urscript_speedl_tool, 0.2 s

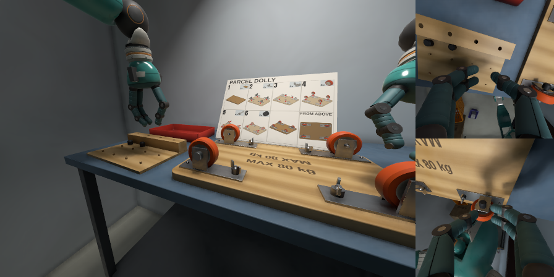R 300 60 194, -45 79 -41, 88 30 -38, 22, tips 0 -20 145, 12 18 147, -12 19 147. L -160 49 399, 7 100 7, 96 -5 -28, 21, tips 0 19 145, 12 -19 146, -12 -18 147. Base. Camera 158, 0 25 97, 100 0 0

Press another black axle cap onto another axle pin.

speedl(in_tool([0.000, 0.000, 0.000, 0.00, 0.00, 0.00]), a=5) # right
rq_move(210) # right
set_thumb([0.000, 0.000, 0.000]) # right
set_index([0.000, 0.000, 0.000]) # right
set_middle([0.000, 0.000, 0.000]) # right
speedl(in_tool([0.074, -0.219, 0.046, 0.20, -0.11, -0.03]), a=5) # left
rq_move(213) # left
set_thumb([0.000, 0.000, 0.000]) # left
set_index([0.000, 0.000, 0.000]) # left
set_middle([0.000, 0.000, 0.000]) # left
set_base([0.000, 0.000, 0.00])
